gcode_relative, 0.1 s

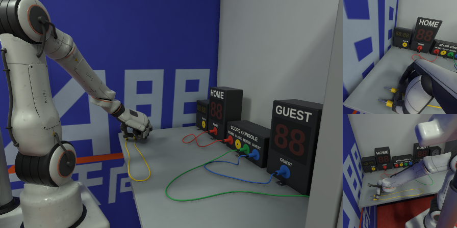R 475 281 14, 18 39 -90, 91 -41 0, 11, tips 24 43 154, 25 90 156, 9 61 105, -14 57 94, -30 55 85. Base. Camera -2 -652 363, 58 79 -22, 80 -59 0

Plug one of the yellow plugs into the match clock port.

G91 G1 X4.5 Y-0.9 Z-1.3 A0.1 B0.0 C-1.2 S11.0
